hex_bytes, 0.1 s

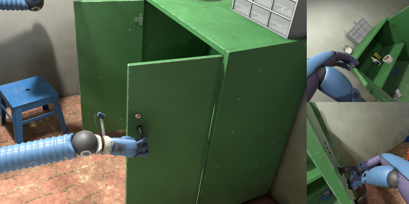R 0 836 1007, 46 47 75, 87 -8 -48, 0, tips 15 41 144, 25 44 142, 6 43 141, -10 58 138. L -412 438 1618, 42 91 -2, -91 42 6, 116, tips 15 27 139, 23 -111 142, 6 -111 142, -11 -112 137. Camera 1395, 3 55 84, 100 -5 0

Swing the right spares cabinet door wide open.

7B88D27988118047F7FFF8008008008008008008008008008008008007FF7FE804800800800000800800800800800800800800800800800800
